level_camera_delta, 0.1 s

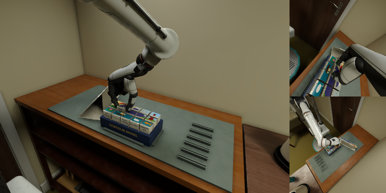R -75 328 548, -1 100 2, -89 -2 46, 20, tips 22 38 177, 21 95 178, 9 64 89, -14 60 79, -31 59 72. Base. Camera 436, 2 46 89, 100 -5 0

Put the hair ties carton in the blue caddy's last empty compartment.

R500501500500500500503t500497500i500501500m500500500r500499500l501500501 B500500500
